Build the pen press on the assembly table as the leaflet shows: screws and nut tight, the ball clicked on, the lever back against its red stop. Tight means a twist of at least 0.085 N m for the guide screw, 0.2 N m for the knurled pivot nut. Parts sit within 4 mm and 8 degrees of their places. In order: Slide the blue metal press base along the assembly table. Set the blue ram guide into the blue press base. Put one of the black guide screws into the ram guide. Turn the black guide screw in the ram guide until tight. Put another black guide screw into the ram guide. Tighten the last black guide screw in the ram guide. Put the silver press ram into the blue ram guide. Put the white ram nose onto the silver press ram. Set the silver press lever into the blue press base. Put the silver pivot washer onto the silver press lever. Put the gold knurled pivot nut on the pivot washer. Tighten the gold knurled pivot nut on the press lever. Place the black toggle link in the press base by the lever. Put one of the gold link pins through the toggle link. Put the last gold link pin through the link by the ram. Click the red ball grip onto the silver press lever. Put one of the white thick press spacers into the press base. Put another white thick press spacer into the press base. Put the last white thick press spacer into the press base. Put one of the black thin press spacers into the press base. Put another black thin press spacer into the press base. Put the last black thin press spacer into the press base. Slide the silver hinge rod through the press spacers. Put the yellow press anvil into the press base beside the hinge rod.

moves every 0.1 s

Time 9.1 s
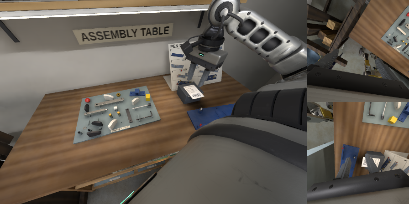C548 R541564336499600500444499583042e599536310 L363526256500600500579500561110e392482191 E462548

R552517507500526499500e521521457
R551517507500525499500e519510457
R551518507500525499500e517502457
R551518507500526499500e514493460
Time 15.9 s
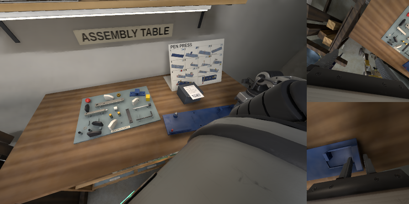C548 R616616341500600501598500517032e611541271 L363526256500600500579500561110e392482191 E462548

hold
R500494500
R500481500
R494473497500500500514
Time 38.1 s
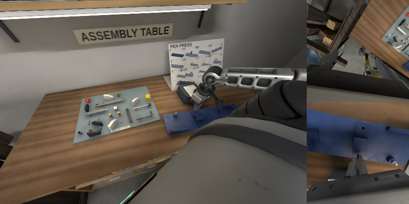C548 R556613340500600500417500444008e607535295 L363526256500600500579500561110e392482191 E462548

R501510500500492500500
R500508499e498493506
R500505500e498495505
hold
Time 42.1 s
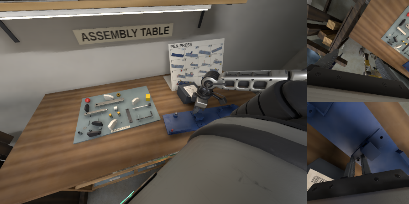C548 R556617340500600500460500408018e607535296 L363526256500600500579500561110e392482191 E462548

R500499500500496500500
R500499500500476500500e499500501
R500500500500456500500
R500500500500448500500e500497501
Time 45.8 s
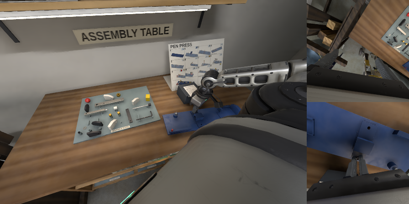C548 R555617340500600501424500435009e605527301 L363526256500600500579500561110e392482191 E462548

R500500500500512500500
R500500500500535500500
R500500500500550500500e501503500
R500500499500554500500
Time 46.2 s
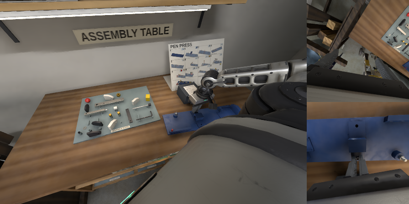C548 R556617340500600500403500474009e605528300 L363526256500600500579500561110e392482191 E462548

R499500499500554500500
R499500499500554500500e501503500
R499500499500554500500
R499500499500554501500
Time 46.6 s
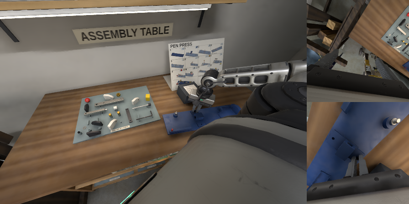C548 R556616340501600500416501554009e605528300 L363525256500600500579500561110e392482191 E462548

R499500499500554501500e501503499 Le499500500
R498500500500555500500
R498500500500555500500
R498500500500554501500e500502498
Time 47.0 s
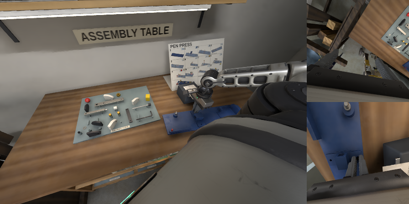C548 R556617340501600500483501599009e605529300 L363525256500600500579500561110e392482191 E462548

R498500500501554501500
R498500500501554500500
R498500500500554500500e500503498
R498500501500555501500
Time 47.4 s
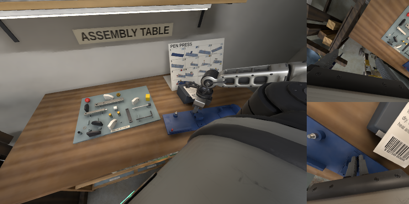C548 R556616340501600499561500579009e606530299 L363525256500600500579500561110e392482191 E462548

R498500501501555501500
R499500501501554500500e500503498
R499500501500554500500
R499500501500554500500
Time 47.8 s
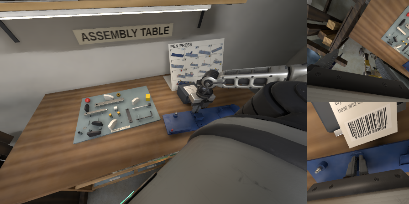C548 R556617340500600499600500508009e606531299 L363526256500600500579500561110e392482191 E462548

R499500501501554500500e501504497
R499500501501555500500
R499500501501555500500
R499500501500554500500e500504499
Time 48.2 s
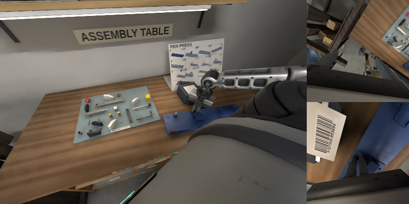C548 R555617340500600500573500431009e606532298 L363526256500600500579500561110e392482191 E462548

R499500501500554500500
R500500501501555500500
R500500501501555500500e501504497
R500500501500554500500
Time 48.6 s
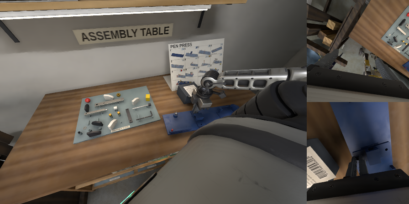C548 R556617340500600500498500400009e607534297 L363526256500600500579500561110e392482191 E462548

R500500500500542500510
R500500500500520500500
hold
R500500500
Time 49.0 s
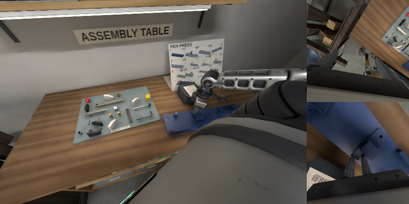C548 R555617340500600500461500408019e606534297 L363526256500600500579500561110e392482191 E462548

R500500500500487500500
R500500500500465500500e500502499
R500500500500451500500
R500500500500447500500
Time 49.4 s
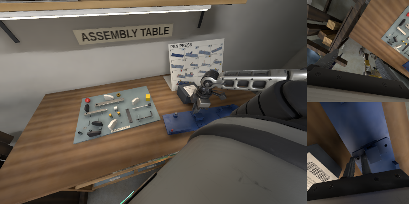C548 R555617340500600500504500400019e606534297 L363526256500600500579500561110e392483191 E462548

R500500499500445500500
R500500500500445500500e500499500
R500500500500446500500
R500500500500446500500
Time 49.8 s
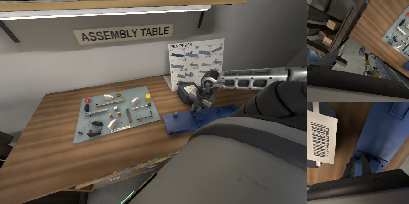C548 R555617340500600500577500436019e606533298 L363526256500600500579500561110e392483191 E462548

R499500500500445500500e499498502
R500500500499445500500
R501500500499446500500
R500500500500446500500e501498499
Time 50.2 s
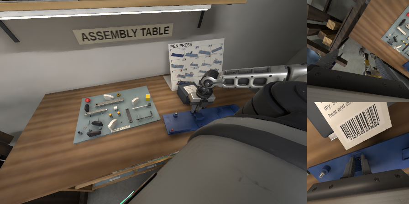C548 R555617340500600499599500514019e606531299 L363526256500600500579500561110e392482191 E462548

R500500500500446500500
R500500500500445500500
R500500500500445500500
R500500500500446501500e500499499
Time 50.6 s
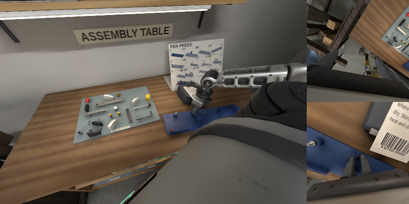C548 R555617340500600500556500583019e606530300 L363526256500600500579500561110e392482191 E462548

R500500500500446500500
R500500500500446500500
R500500500499445500500e499500500
R500500500500445500500
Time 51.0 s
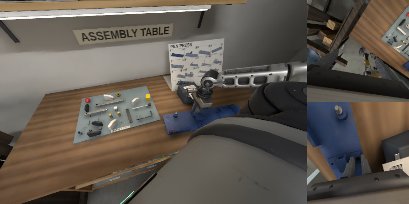C548 R555617340500600500477500597019e606529300 L363526256500600500579500561110e392482191 E462548

R500500500500446500500
R500500500500446500500
R500500501500445500500e500499501
R500500500500445500500
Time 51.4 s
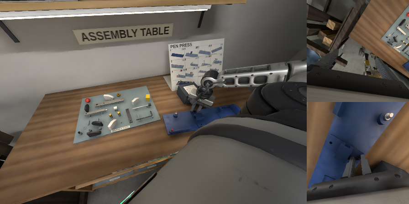C548 R555617340500600500412500548019e605528300 L363526256500600500579500561110e392482191 E462548

R500500500500446500500
R500500499500446500500e500499501
R500500500500446500500
R500500500500446500500
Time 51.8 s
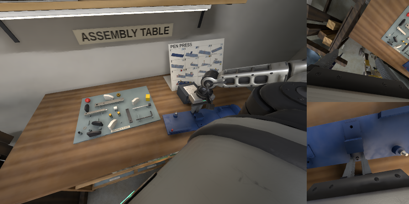C548 R555617340500600501405500468019e605527301 L363526256500600500579500561110e392482191 E462548

R500500500500458500500e500501501
R500500500500480500500
R500500500500495500500
R500500500
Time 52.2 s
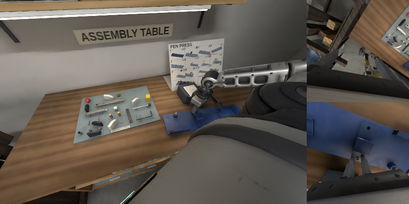C548 R555617340500600500424500434019e605527300 L363526256500600500579500561110e392483191 E462548

hold
R500500500500500500481
hold
hold
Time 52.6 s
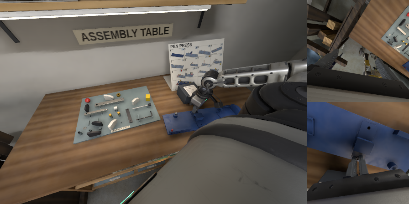C548 R555617340500600500425500434009e605527301 L363526256500600500579500561110e392483191 E462548

hold
R500500500500513500500
R500500500500535500500
R500500500500549500500
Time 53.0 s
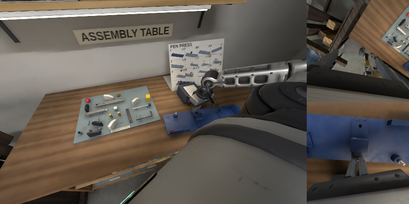C548 R556617340500600501407500464008e605527301 L363526256500600500579500561110e392483191 E462548

R500500500500553500500e501504500
R499500499500555500500
R499500499500555500500
R499500499500554500500e501502500
